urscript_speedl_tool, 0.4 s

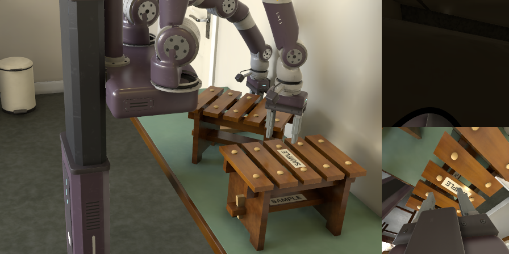R 267 589 1250, 0 100 0, 91 0 -42, 56. L 285 776 1885, 0 100 0, 34 0 -94, 30. Base. Camera 842, 2 42 91, 100 -5 0

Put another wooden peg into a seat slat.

speedl(in_tool([0.000, 0.000, 0.000, 0.00, 0.00, 0.00]), a=5) # right
rq_move(102) # right
speedl(in_tool([0.000, 0.002, 0.010, 0.00, 0.00, 0.00]), a=5) # left
rq_move(174) # left
set_base([0.000, 0.000, 0.000])
